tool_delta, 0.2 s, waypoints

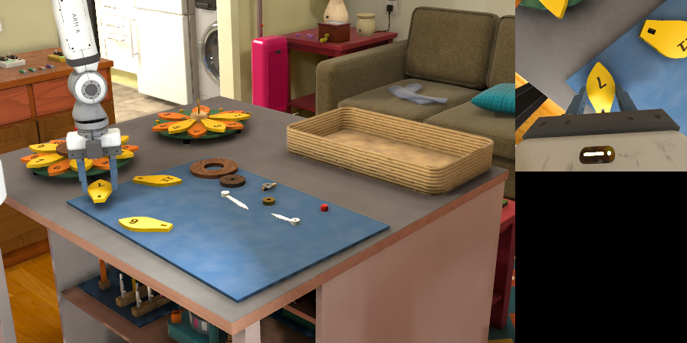R -359 582 1441, 1 100 0, 98 -1 18, 52. Base. Camera 625, -1 36 93, 100 2 0

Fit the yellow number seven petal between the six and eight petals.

R513504462500499496491 B500500500
